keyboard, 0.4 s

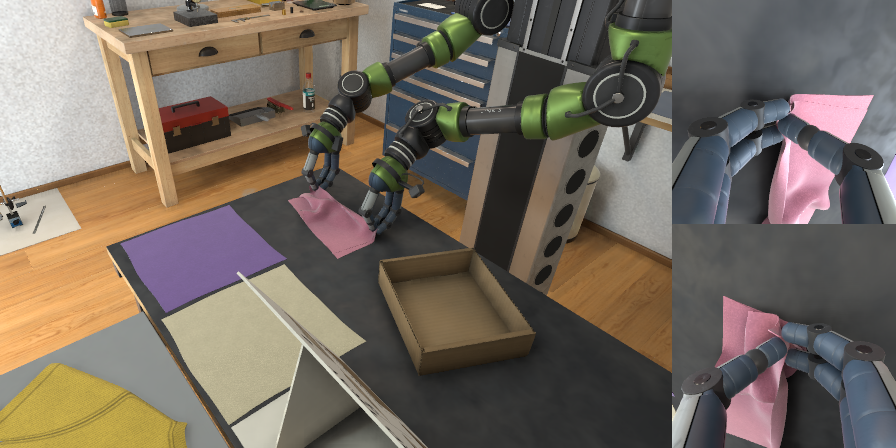R -39 587 992, -18 97 -19, 67 26 70, 0, tips 0 -6 142, 12 7 144, -12 7 144. L 89 588 827, -21 96 -16, -77 -27 -58, 0, tips 0 4 141, 12 -4 144, -12 -6 144. Base. Camera 617, 1 58 82, 100 -1 0

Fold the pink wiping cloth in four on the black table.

R> d6 f5 w4 L> d5 f4 w4 l1
